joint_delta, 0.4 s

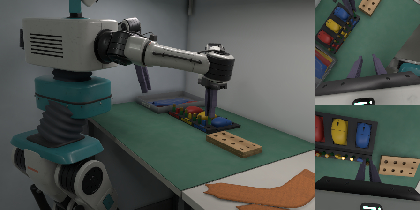R joints 64 72 -63 105 83 -94 56, 420 -395 80, -1 -1 -100, -42 -91 1, 13. L joints 82 -9 -74 104 77 -97 39, 286 -164 176, 8 -25 -97, -94 -34 1, 39. Torso joints 341. Base. Camera -759 -920 474, 80 53 -27, 56 -83 2

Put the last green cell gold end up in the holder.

R503502479500497522501497 L501499502499502499500500 T499 B500500500
